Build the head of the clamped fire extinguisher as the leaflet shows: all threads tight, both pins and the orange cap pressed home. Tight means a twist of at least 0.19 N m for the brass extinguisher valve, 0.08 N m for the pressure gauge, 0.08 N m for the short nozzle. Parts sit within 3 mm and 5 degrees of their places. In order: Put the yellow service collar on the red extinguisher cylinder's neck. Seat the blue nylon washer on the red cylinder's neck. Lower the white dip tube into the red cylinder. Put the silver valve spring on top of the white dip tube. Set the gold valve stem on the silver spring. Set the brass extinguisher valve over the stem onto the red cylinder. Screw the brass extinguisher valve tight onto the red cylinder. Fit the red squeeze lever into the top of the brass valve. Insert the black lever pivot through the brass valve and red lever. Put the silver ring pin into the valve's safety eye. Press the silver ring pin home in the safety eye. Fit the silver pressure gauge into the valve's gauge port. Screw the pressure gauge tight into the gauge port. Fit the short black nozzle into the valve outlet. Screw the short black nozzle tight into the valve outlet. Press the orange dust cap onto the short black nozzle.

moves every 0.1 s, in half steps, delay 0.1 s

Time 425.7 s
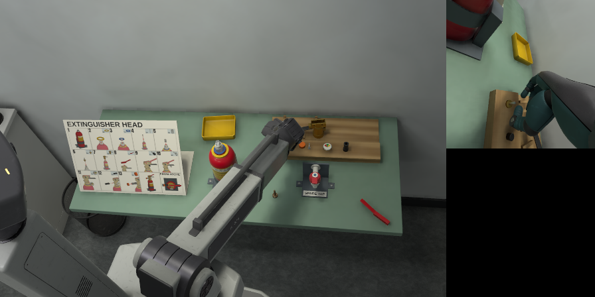C557 R498876491520597516427504568006t518530604i518565605m507537586r492531578l482532570e499816447

R502508501t500503500i500498500
R503518500t500504499i500496499m500499499r500500499l501500500
R501526498t500501500i500499500m500500501r499500500l501500501
R501528498502500501500t500501499i500498499m500500501
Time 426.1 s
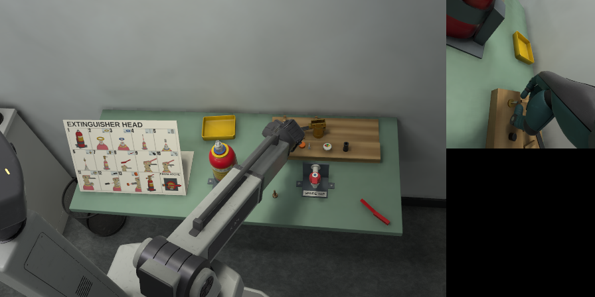C557 R498879491520597516427504568002t518532603i518562604m507536586r492531578l482532570e499818447

R501520498t500506498i501493497m500499498r500499497l501499498
Rt500500501i500500501m499500500r500500499l501500500
Rt500499501i500502501l500500501
hold
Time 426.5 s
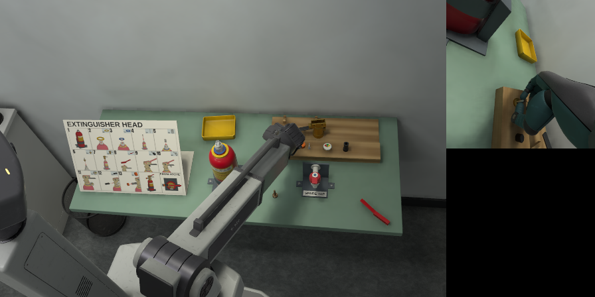C557 R498882491519597517427503568000t518535603i519560604m506536586r491531577l482532569e500821446

Ri499500500m500500501
R502502501t499503500i500496499
R502504501t500505500
Ri501496499
Rt500503500i501496499
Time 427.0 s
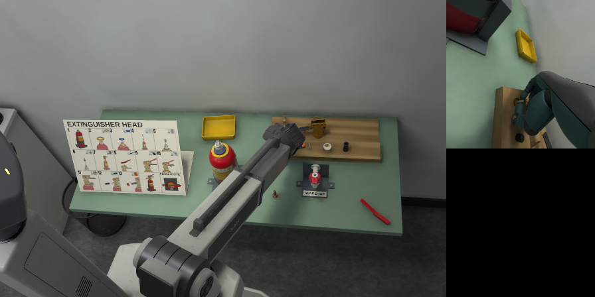C557 R498882491519597517427503568000t517536604i519559604m506536587r491531578l481532570e500822447

Rt500502500i501496499
Rt500499500i499500500
Rt501500498i500498499m500500498r500499498l501500499
Rt501503497i501497498m501498496r500499496l502499496
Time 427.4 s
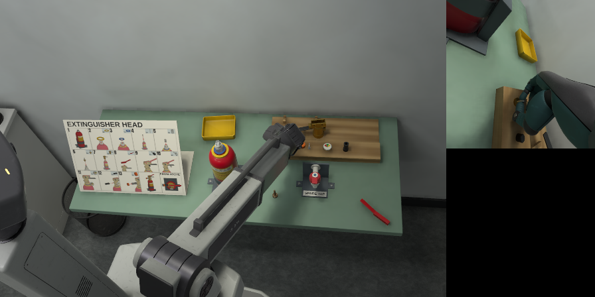C557 R498882491519597517427503568000t517538604i519556603m506536587r491531578l481532570e500822447

Rm500498496
Rt500504499i501496498m500498496r500499496l502500496
Rt500504499m500498496r500499496l502500496
R500492500m500499496r500499496l502500496
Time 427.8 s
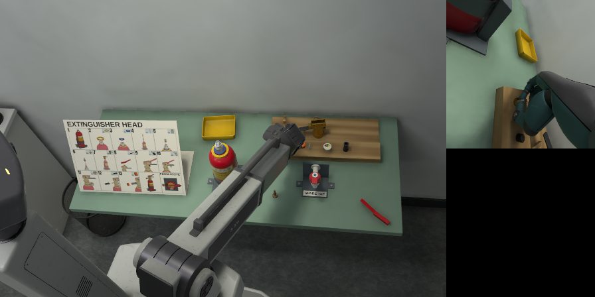C557 R498882491519597517427503568000t518538603i520555603m506534583r491530575l483531566e500822447

R500478500i500496498m500499496r500499496l501500496
R498458499500496500500t500505498m500499496r500499496l501499496
R495440496500490500500m501499496r500499496l500500497
R483420489500482500500t501505498m501499496r500499496l500500497
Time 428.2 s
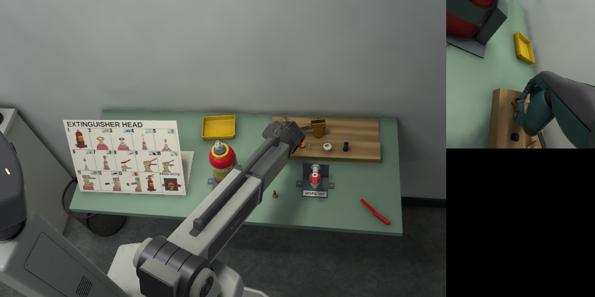C557 R498877490519597517426503567000t517538603i520555603m506533577r491529570l484530560e500818446

R470402480500474500500m500499496r500500496
R456392472500468500500
R448392465499466502500i501495497m500500497r500500497
R441396462499464502500
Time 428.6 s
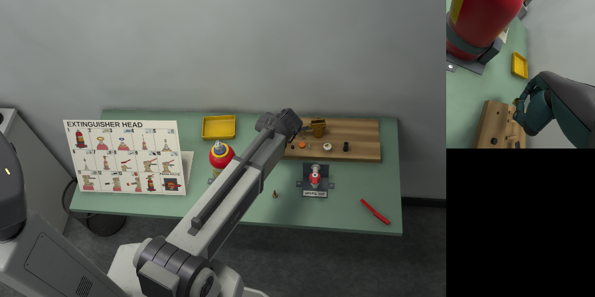C557 R492857486516596521415503553000t518539604i519555603m507531573r492528566l483530557e497800444

R438398459499464502500
R436400458499464502500
R435402457499462502500
R430406456499460502500
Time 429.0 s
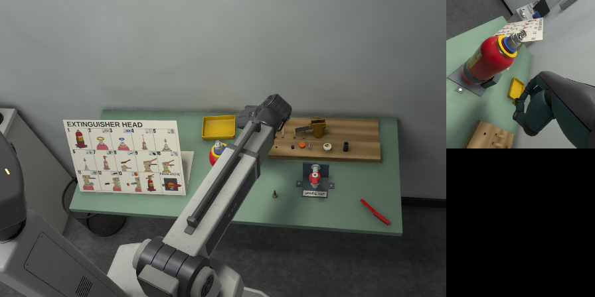C557 R478834478510596524404503529000t518539604i519555603m507532571r492528566l483530557e489781439

R429410455499458502500
R423418452499454502500
R418430449499450502500
R433466458499454502500
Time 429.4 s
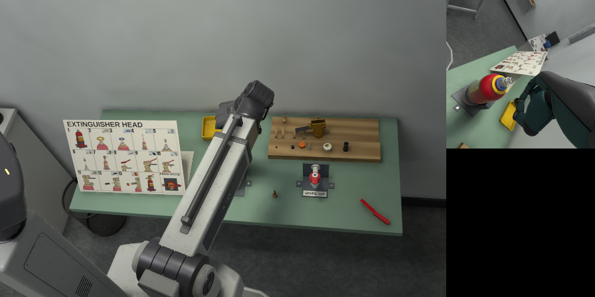C557 R462815467503596526400504498000t518539604i519555603m507532571r492528566l483530557e478765436

R462512477497466503500
R484530492497480503500
R496518499499492502500
hold
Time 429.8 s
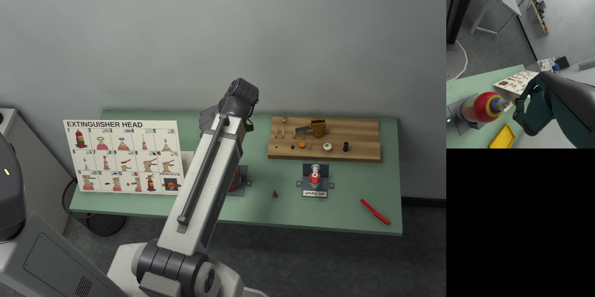C557 R452813461495597526404503472000t518539604i519555603m507532571r492528566l483530557e471764436

hold
R502512501495500496500
R500524503492500494500
R500522503493500496500
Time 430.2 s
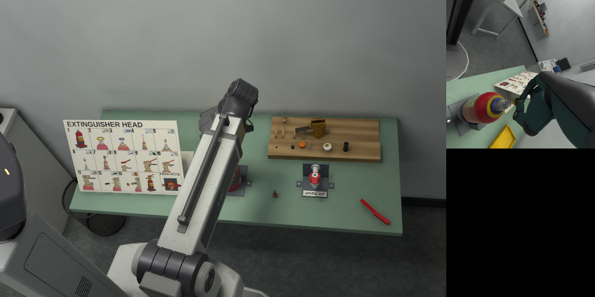C557 R452815461496597524404504471000t518539604i519555603m507532571r492528566l483530557e471765437

R500516503
R502516501
R502514501
R502508501
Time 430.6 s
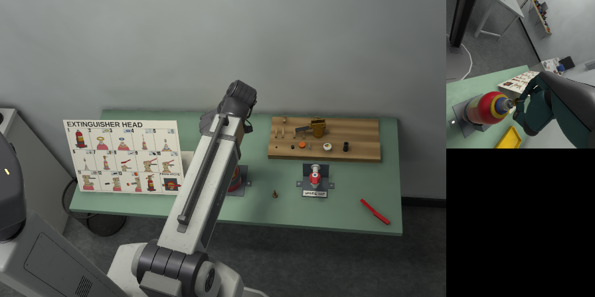C557 R451819461498598521404504471000t518539604i519555603m507532571r492528566l483530557e470768439

hold
hold
R503502500t501504498i501497498m500501499
Rt500501499i500499499m500500499r500500499
Rt500499500i500501500m500500501r500500501
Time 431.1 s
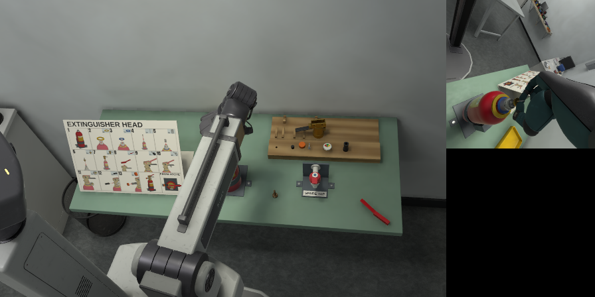C557 R451820461498598521404504471000t518539604i520555603m507532571r492528566l483530557e470769438

Rm500500501r499500500
Rt500499500r500500499
Rt500498500i500501500r500500499
Rt500496501i499503501
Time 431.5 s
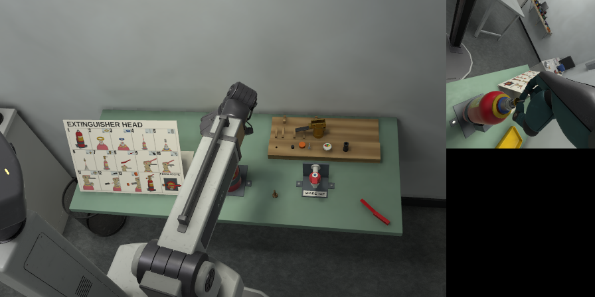C557 R451821461498598521404504471000t518537604i519556603m507532571r491528566l483530557e470769438

Rt500493501i499507501m500500505r500500503l500500502
Rt500496501m500501505r500501506l500500505
Rt500499499m499503511l499501510
R502490501t500501499i500501500r500502507
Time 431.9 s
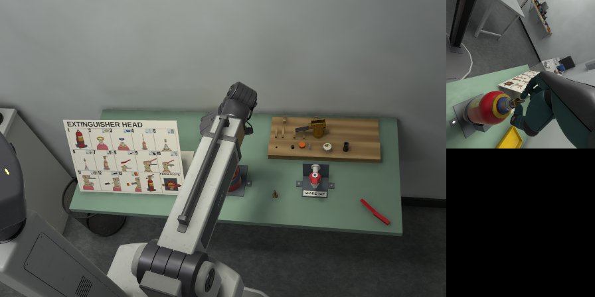C557 R451821461498598521404504471001t518531605i519562604m507532575r492528569l483530559e470769438

R502472501m500501503r500501503l500501504
R502460501m500501503r500501503l500501502
R502458501m500501503r500501502l500501502
R502468501r500501502
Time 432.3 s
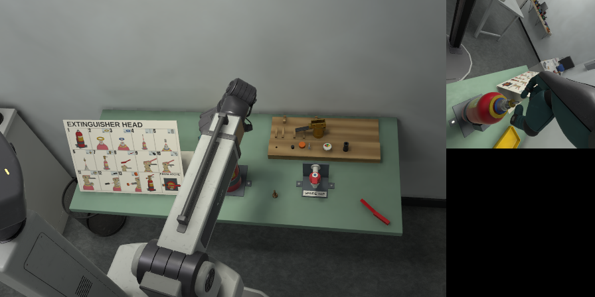C557 R451815461498598521404504471002t518532604i519564604m507535582r492530575l482531566e470765438

Rm500501503r500501502l500501504
hold
Rl500500502
hold
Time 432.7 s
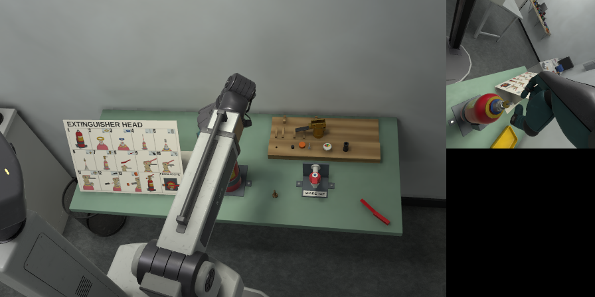C557 R451811461498598521404504471003t518532604i519564604m507536586r492531578l482532570e470761438

Rt500499502i499501503m500501502
Rt500493508i499511511m499507512
Rt502477516i500525515m498522527
Rt500467516i504533511m499554534
Rt498468509i504525504m500554524
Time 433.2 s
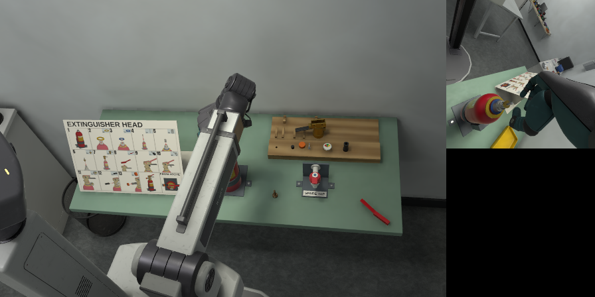C557 R451811461498598521404504471022t518523613i517576616m505544601r492531578l482532571e470761438

Rt499479502i505513500m502543508
Rt499490499i503506498m501522499
Rt498496499
Rt498500500i501501500m500502499
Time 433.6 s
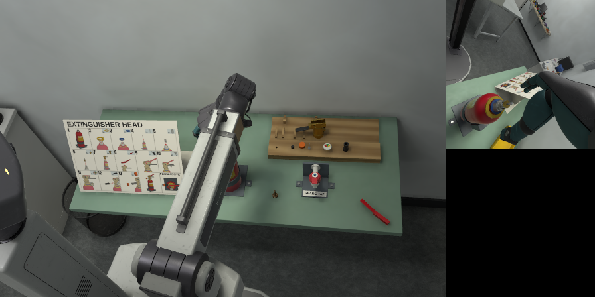C557 R451811461498598521404504471093t517491622i523602620m506602624r492531578l482532571e470761438

R506502502507510495500t498505500i500496501m500496500
R512506504515524491500t499508500i500493502m500492500
R525510513513542487500t500511500i500491502m500490500
R545516527504558485500t500511500i500493502m500490500
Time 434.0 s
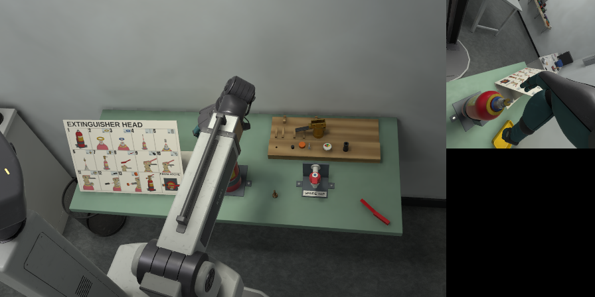C557 R453812462503596526402509480090t515495622i523599620m506600623r492531578l482532571e469761434

R559516535492570488500t500511500i500493502m500490500
R568512540482578490500t500511500i500492501m500489500
R568506543478580492500t500509500i500492501m500489500
R568502543477580494500t500507500m500495500
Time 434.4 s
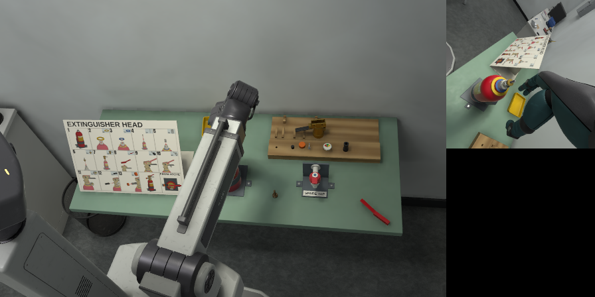C557 R465815468523596514406519528065t515509622i523589623m506587623r492531578l482532571e472762433

R565500540478580495500t500505500i500496500m500496500
R564500539480580496500
R563500536484582497500t500498500i500498500
R563502536485582496500t500499500i500497500
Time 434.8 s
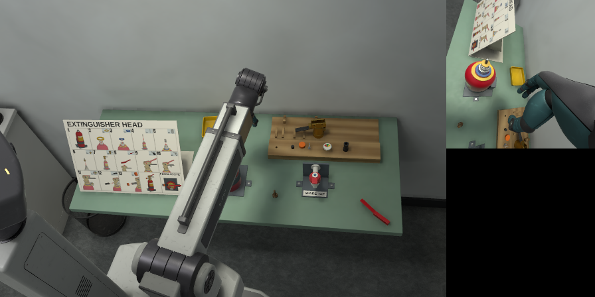C557 R479815475525595482437530572050t515516622i523582623m506580623r492531578l482532571e477760444

R563504533488582496500t500498500i500501500
R562506532490584497500t500507499i500497500m500494499r500499498l501500499
R558508530494584495500t500501500i500501500m501499500r499500500l501500500
R557510528495582493500t500499500i500502500
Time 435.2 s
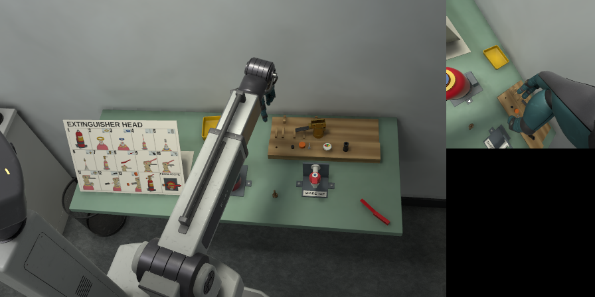C557 R491816481508592462491539592049t515516622i523581623m506578623r492531578l482532570e484760453

R557512526499582492500t500507499i500497500m500497499r500500498l500500499
R557514526500584490500t500499500i501500500m500501500r500500499l500500501
R555516524504584488500i500498500
R553520523509582486500i500499500
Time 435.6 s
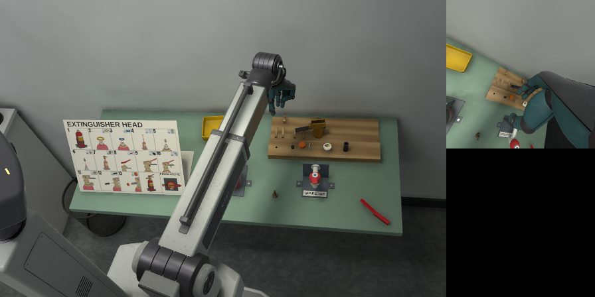C557 R502819487488591461548540578043t515520621i524580623m506576622r491531577l482532570e488762460

R552524522510582485500
R550526521512582482500
R548530521516580480500
R546536520521578478500
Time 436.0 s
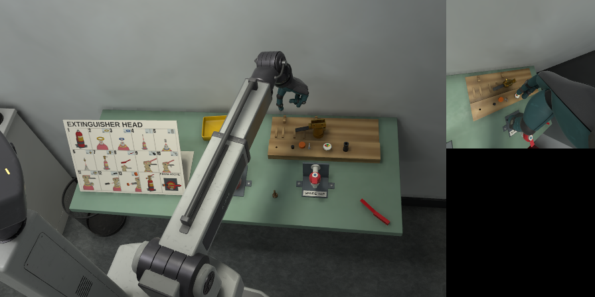C557 R513824492479595478588528538048t515516622i524579623m506578623r491531578l482532570e491767466

R544540518523576475500
R542544519526574472500
R539552519528572469500
R537558518531570468500
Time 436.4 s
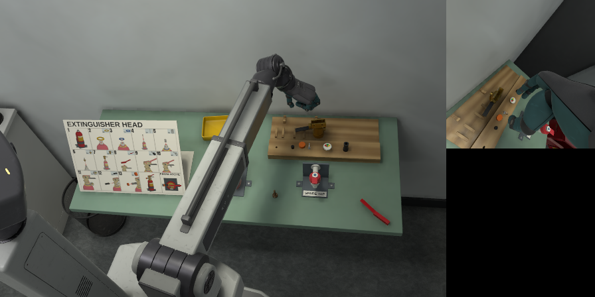C557 R523832497492600505599509485048t515516622i524579623m506578623r491531578l482532570e490778472

R534564515536566465500
R531570515539564462500
R526576516543558460500
R523582513544554459500
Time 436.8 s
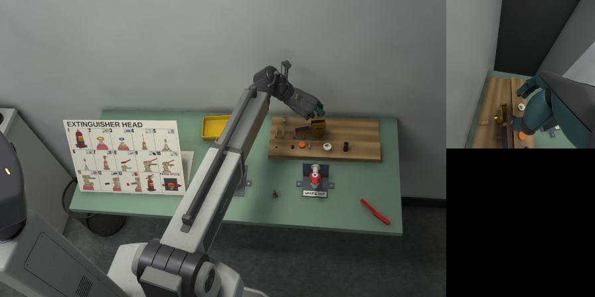C557 R532846501525593526579495439048t515516622i524579623m506578623r491531578l482532570e486797479

R515576507539542465500
R506562505527526476500
R502538501516512487500
R501514498507504495500
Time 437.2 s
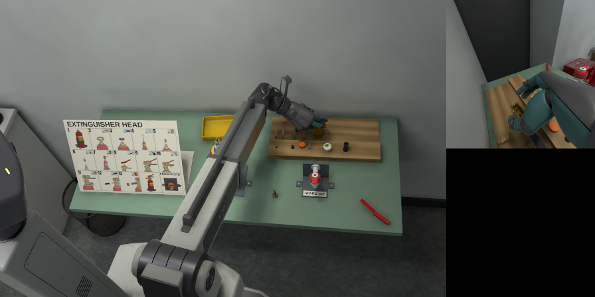C557 R536861503557573537556498417048t515516622i524579623m506578623r491531578l482532570e482819484

R501502498
hold
hold
R500508500
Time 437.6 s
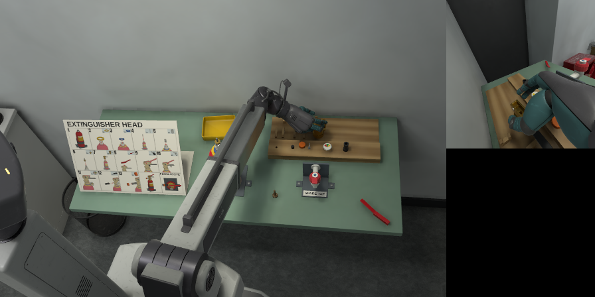C557 R536863503559571538554499416048t515516622i524579623m506578623r491531578l482532570e482822484

R500524500500502500500
R500534500
R501538498
R501536498
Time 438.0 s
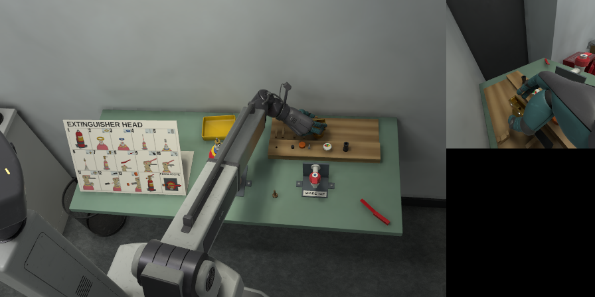C557 R536869503560571537554499416048t515516622i524579623m506578623r491531578l482532570e482825484

R500536500500502503500
R500528500
hold
hold
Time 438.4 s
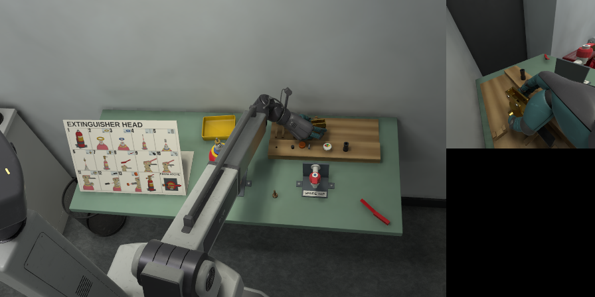C557 R536875503559571537553500415048t515516622i524579623m506578623r491531578l482532570e482832485

hold
hold
R500502500t500502500i500501500m500498500
Rt500505500i500498500m500495500
R502502501m500495500
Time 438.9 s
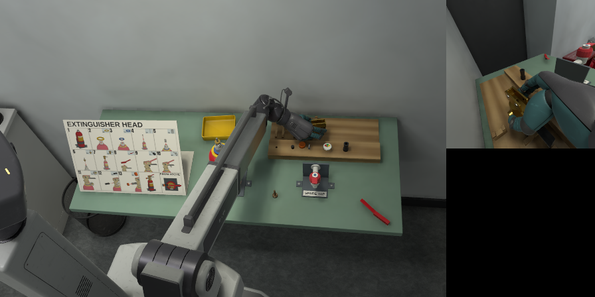C557 R536875503559572537553500415047t515517622i524579623m506577623r491531578l482532570e482832485

Rt500504500m500495500
Rt500503500i500496500m500495500
Rt500503500i500493500m500495500
Rt500503500i500492500m500499500
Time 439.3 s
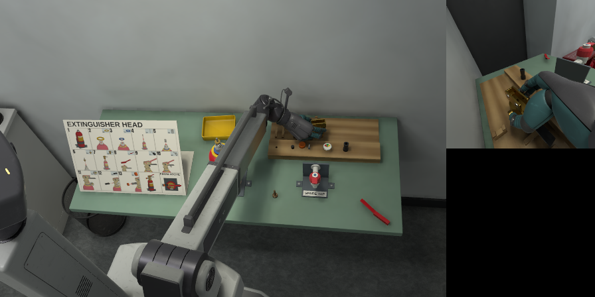C557 R536875503559572537553500415037t515522622i524575623m506571623r491531578l482532570e482832485

Rt500504500i500492500m500501500
Rt500499500i500492500
Rt500504499i500496499m500496499l501501500
R500498500t501512497i499494498m500492498r500499496l501500498
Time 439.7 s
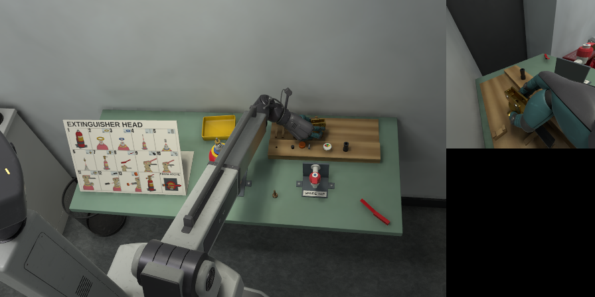C557 R536875503559571537553500415033t515522622i524568624m506571623r491531578l482532570e482832485

R500486500t501515496i499494498l502499496
R500470500t501512497i499495499m500496499r500499496
R503450500t502513497i499494499m499495499r500499496l502500496
R503430500t503513497i499493499m499494498r500499496l502499496
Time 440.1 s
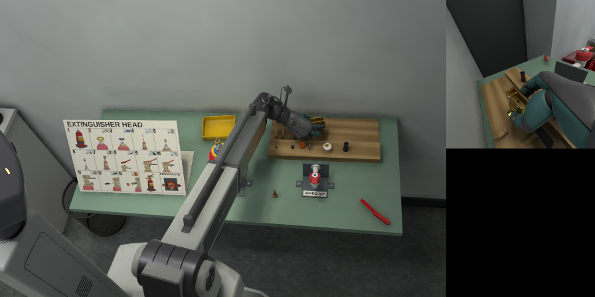C557 R536871503559572537553500415030t514524622i524568623m507569623r491530575l483531566e482829485

R500410500t503515496i499492498m499493497r500499496l501499496
R500402500t503517495i499491498m500492497r500499496l501499496
R502412501t503518494i499490498r500499496
R503432500i499491498r500499496l501500498
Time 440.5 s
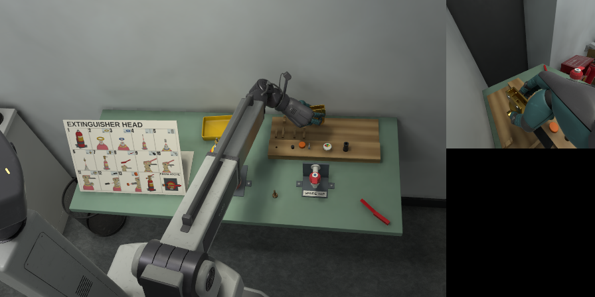C557 R536852503559572537553500415029t515524622i524568623m506568622r492529570l483530561e482813484

R502462501t503518495r500499496l500501498
hold
Ri499490498r500500496l500501499
hold
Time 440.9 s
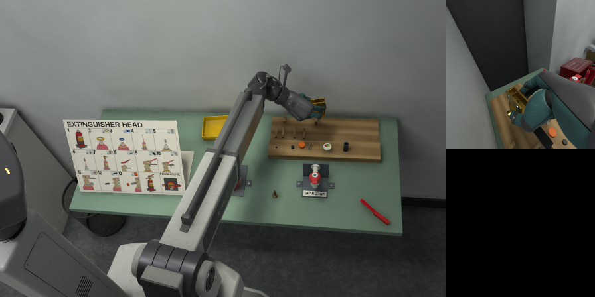C557 R536845503559572537553500415029t515524622i524568623m506568622r492528567l483530558e482805484

B499500500
R501498498 B491499500
B477496500
B463494500
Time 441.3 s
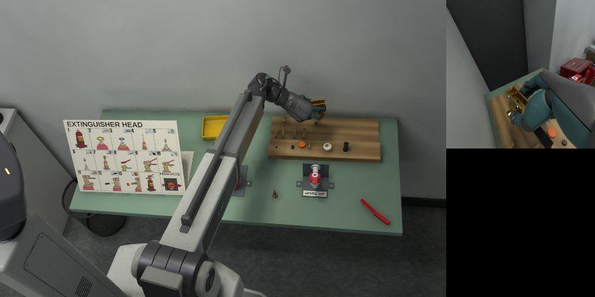C557 R536846501559572537553500415029t515524622i524568623m506568622r492528565l483531557e482805482

B452492499
B447492499
Rr500501497l501500500 B449492500
B458493500
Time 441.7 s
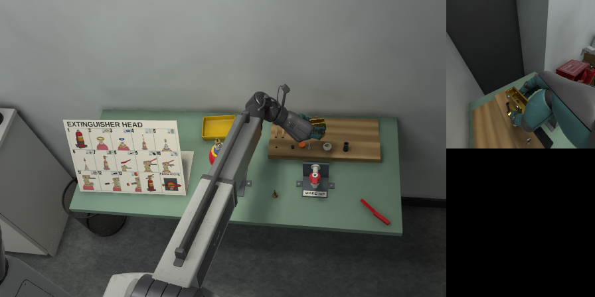C557 R533845479559571537553500415029t515524622i524568623m506568622r492528565l483531557e479805463

B470495500
B485498500
R501504506
hold
